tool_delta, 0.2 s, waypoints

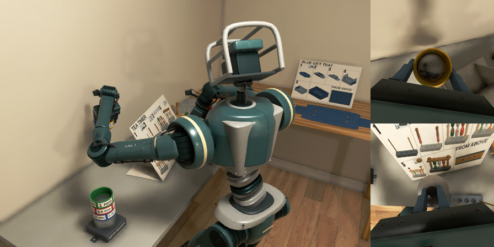R 17 652 1235, -44 89 14, 31 0 95, 23. L -381 655 1269, -27 88 40, 83 0 56, 82. Base. Camera 898, 0 46 89, 100 0 0

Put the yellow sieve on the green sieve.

R500500500500500501489 L500500501500500500488 B498512588
